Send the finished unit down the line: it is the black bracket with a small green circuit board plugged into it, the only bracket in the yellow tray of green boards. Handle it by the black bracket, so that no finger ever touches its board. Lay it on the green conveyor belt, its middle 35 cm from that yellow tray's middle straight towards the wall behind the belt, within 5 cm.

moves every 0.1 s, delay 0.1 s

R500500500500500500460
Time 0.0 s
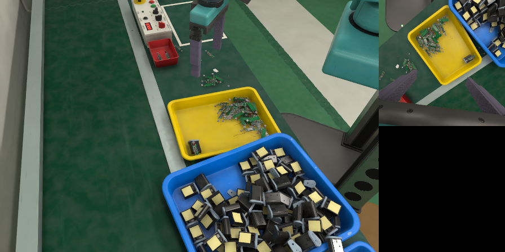C551 R513630415500600500454500411128e536566422

R498507491500505500460
R495518477500513500460
R492527467500517500500
R492531463500519500460
R492534463499519500460
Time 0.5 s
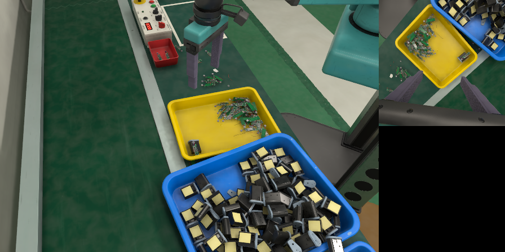C551 R510639404500600501438501422089e534572415

R492535463499519500460
R492537465500519500480
R493538467500519501500
R494541471499519501500
R494543475499519500500
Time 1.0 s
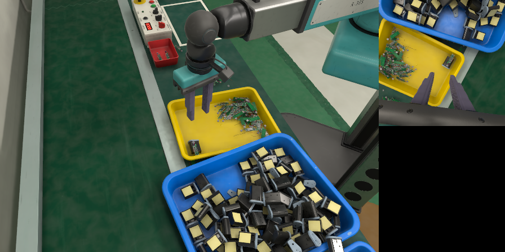C551 R507659386500600501414500448040e529588398

R495541481499519500500
R497537488500519501500
R499526495500514501500
R500511498
R500502500499501500500
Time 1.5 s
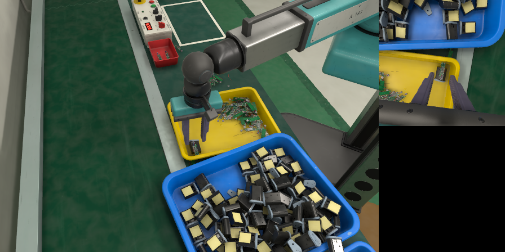C551 R505677378500600501403500476040e527605390

hold
hold
R500505500
R501514501
R501520501
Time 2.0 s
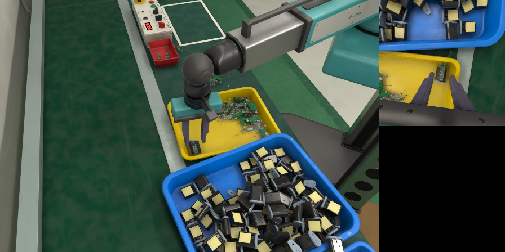C551 R505679379500600500403500476040e527606391

R501521501500501500500
R501518500
R500513500
R500507500
hold
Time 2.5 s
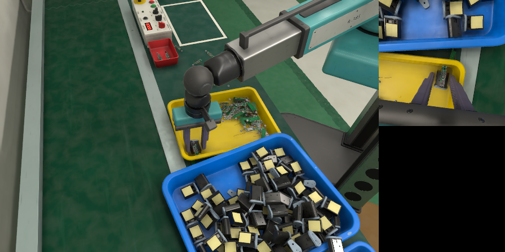C551 R506687379500600500403500477040e527614391

R499503500500500500479
hold
hold
hold
hold
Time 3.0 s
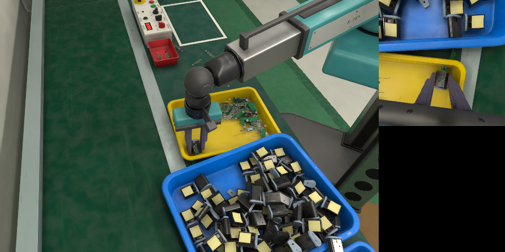C551 R506688379500600500403500477031e527615391

R499494500
R498484500
R497471500
R495463500
R494469500
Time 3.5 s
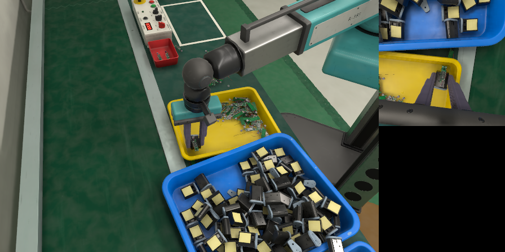C551 R505679379500600500403500477031e527609391

hold
R499497500
R500500500
hold
R490498500
R473493499
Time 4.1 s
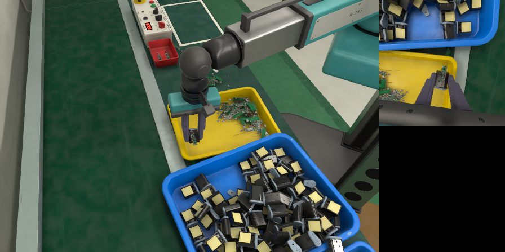C551 R504674379500600500403500477031e525602391

R459492498
R452494498
R449497498
R448499498
R448503498
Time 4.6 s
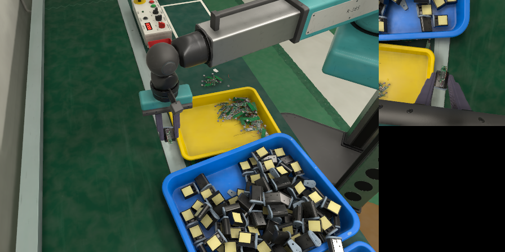C551 R486671378500600500403500477031e505600389

R449506498
R450511498
R452516498
R459523498
R468528499
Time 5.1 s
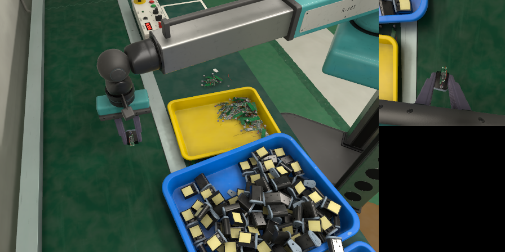C551 R459674376500600500403500477031e479604386

R479528499
R490523500
R497515500
R500509500500500500529
R500505500
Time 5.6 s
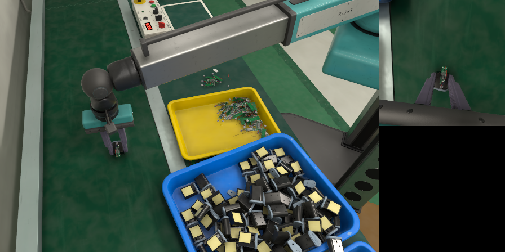C551 R446688376500600500403500477031e469615386

hold
hold
hold
hold
hold
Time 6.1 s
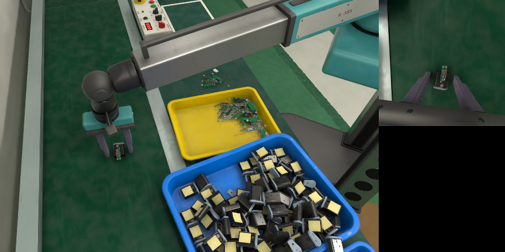C551 R446689376500600500403500477060e469616386

hold
R500483500
R500465500
R500454500
R500452500
R500451500
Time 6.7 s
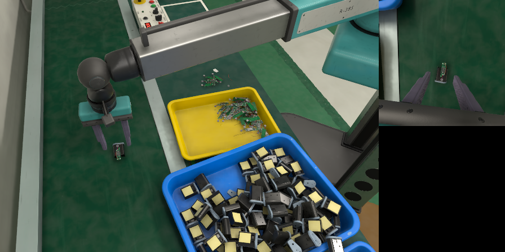C551 R446677376500600500403500477060e469606386

R500454500
R500471500
hold
R500500500
hold
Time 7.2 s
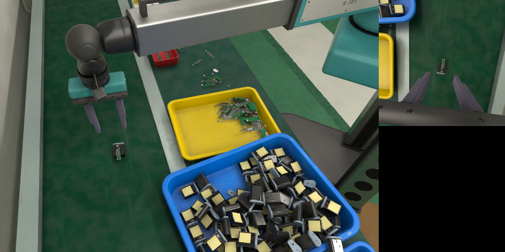C551 R446659376500600500403500477060e469590386

hold
hold
hold
hold
hold
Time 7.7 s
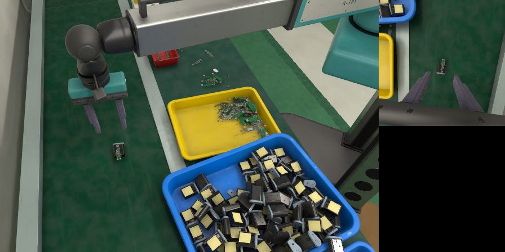C551 R446659376500600500403500477060e469590386

hold
hold
hold
hold
hold
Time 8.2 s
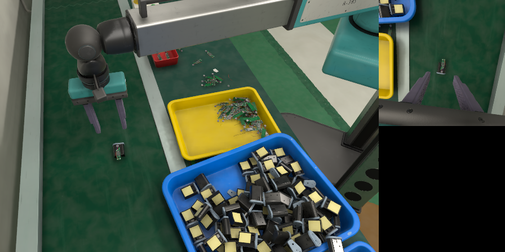C551 R446659376500600500403500477060e469590386

done
